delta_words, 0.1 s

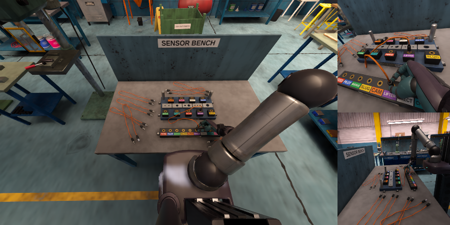R 202 704 319, -71 70 -7, -1 8 100, 1, tips 13 36 124, 17 58 126, 7 46 63, -11 43 56, -22 42 51. Base. Head 0 57. Camera 763, 0 84 54, 100 0 0

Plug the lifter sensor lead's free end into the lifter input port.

R down 2 tipaway 2 close 1t503529487i504472486m500499501r500499500l501500501 B500500500
